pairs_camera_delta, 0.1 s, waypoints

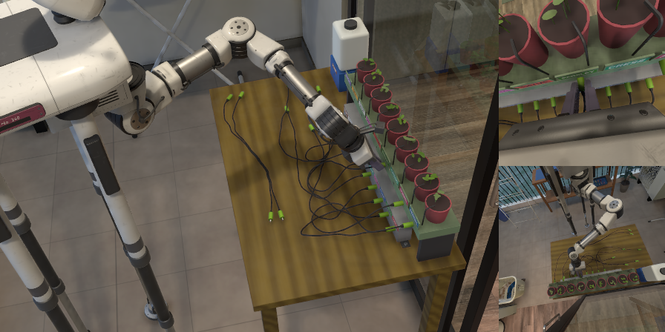R 352 -6 1653, 64 46 61, 17 70 -70, 12. Base. Camera 1335, -10 -69 -72

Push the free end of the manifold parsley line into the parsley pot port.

position x=-2 y=+0 z=+0 rotation rx=-0.1 ry=-0.3 rz=+0.0 grip=+16 | base forward=+1 left=+0 turn_left=+0.0
